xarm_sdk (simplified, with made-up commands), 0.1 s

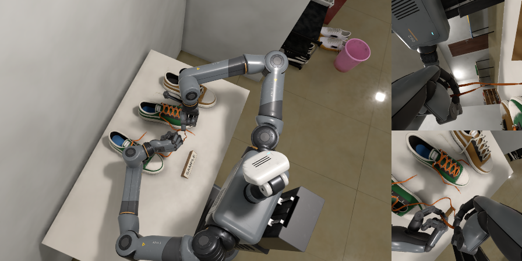R 382 -142 254, -29 74 -60, -2 -64 -77, 0, tips 17 39 108, 24 50 110, 6 45 63, -14 43 56. L 411 -134 194, 3 -96 -28, 93 13 -35, 0, tips 17 -39 107, 24 -51 109, 6 -44 69, -13 -40 61. Base. Camera 238 274 1452, 8 -35 -93, -86 -50 11
right.set_servo_cartesian([381.8, -141.8, 253.9, -128.1, 11.6, 12.3])
right.set_gripper_position(0)
right.move_thumb(17.1, 38.8, 107.8)
right.move_index(24.2, 50.5, 109.6)
right.move_middle(5.6, 45.0, 63.0)
right.move_ring(-13.6, 43.3, 56.1)
left.set_servo_cartesian([410.7, -134.2, 194.2, -128.5, 63.4, 146.3])
left.set_gripper_position(0)
left.move_thumb(17.3, -38.6, 107.3)
left.move_index(24.3, -51.1, 108.8)
left.move_middle(5.6, -44.2, 68.8)
left.move_ring(-13.2, -40.3, 60.8)
base.move(0.0, 0.0, 0.0)

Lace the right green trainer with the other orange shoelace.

right.set_servo_cartesian([380.8, -144.0, 243.0, -126.9, 13.5, 13.6])
right.move_thumb(18.5, 45.6, 104.4)
right.move_index(24.2, 43.9, 105.1)
right.move_ring(-13.4, 43.3, 56.1)
left.set_servo_cartesian([411.6, -126.9, 186.2, -156.3, 59.4, 117.2])
left.move_thumb(18.1, -44.0, 104.9)
left.move_index(24.3, -45.9, 106.1)
left.move_middle(5.6, -44.2, 66.6)
left.move_ring(-13.2, -40.3, 58.7)
